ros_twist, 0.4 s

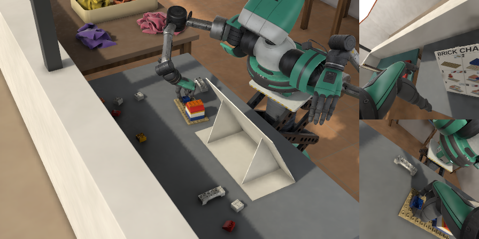R 411 -215 25, 0 -1 -100, -95 32 0, 18, tips 15 25 124, 15 71 125, 7 45 62, -10 43 56, -22 42 51. L 390 423 338, 0 0 -100, -91 -42 0, 96, tips 15 12 123, 21 -106 124, 4 -106 125, -13 -107 122, -28 -104 102. Base. Camera 1432 1006 1189, -49 -60 -63, -78 63 0

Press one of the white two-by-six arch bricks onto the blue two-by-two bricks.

right_twist: {linear: {x: -0.001, y: -0.002, z: 0.004}, angular: {x: 0.00, y: 0.00, z: 0.00}}
right_gripper: {position: 0.025}
right_thumb: {thumb_x: 0.000, thumb_y: -0.014, thumb_z: 0.000}
right_index: {index_x: 0.000, index_y: 0.006, index_z: 0.000}
right_middle: {middle_x: 0.000, middle_y: -0.002, middle_z: 0.020}
right_ring: {ring_x: 0.001, ring_y: -0.006, ring_z: 0.019}
right_little: {little_x: -0.001, little_y: -0.003, little_z: 0.010}
left_twist: {linear: {x: 0.000, y: 0.000, z: 0.000}, angular: {x: 0.00, y: 0.00, z: 0.00}}
left_gripper: {position: 0.096}
left_thumb: {thumb_x: 0.000, thumb_y: 0.000, thumb_z: 0.000}
left_index: {index_x: 0.000, index_y: 0.000, index_z: 0.000}
left_middle: {middle_x: 0.000, middle_y: 0.000, middle_z: 0.000}
left_ring: {ring_x: 0.000, ring_y: 0.000, ring_z: 0.000}
left_little: {little_x: 0.000, little_y: 0.000, little_z: 0.000}
cmd_vel: {linear: {x: 0.000, y: 0.000}, angular: {z: 0.000}}
